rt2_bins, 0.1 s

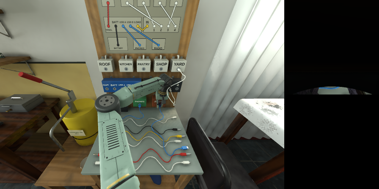R 836 -140 101, 24 0 -97, 0 -100 0, 17. Base. Head 0 33. Camera 244 0 579, 84 0 -54, 0 -100 0

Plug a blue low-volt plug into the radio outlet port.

0 126 128 128 129 128 128 187 128 128 128 128 128
